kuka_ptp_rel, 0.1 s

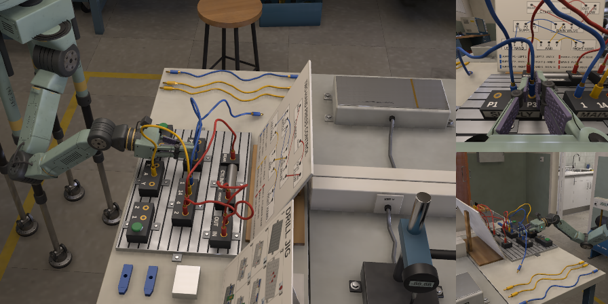R joints 75 47 -66 123 -112 49 -7, 800 -9 83, 81 56 -16, 57 -82 0, 12. Torso joints 576. Base. Camera 1672 -865 1199, -48 56 -68, 77 64 -2

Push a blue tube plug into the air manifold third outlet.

PTP_REL {A1 0.09, A2 -0.22, A3 -0.19, A4 -0.09, A5 -0.03, A6 -0.10, A7 -0.29}
GRIP(0.0)
